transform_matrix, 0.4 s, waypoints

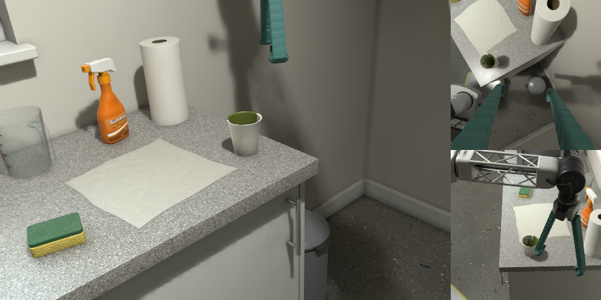R 476 -572 1108, -2 -1 -100, 17 -99 1, 161. Camera 462 619 1418, 12 -88 -46, -99 -10 -7
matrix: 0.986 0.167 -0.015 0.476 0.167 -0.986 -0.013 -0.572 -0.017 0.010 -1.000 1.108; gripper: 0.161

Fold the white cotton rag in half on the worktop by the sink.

matrix: 0.930 0.367 -0.004 0.549 0.367 -0.930 -0.001 -0.505 -0.004 0.000 -1.000 1.108; gripper: 0.103
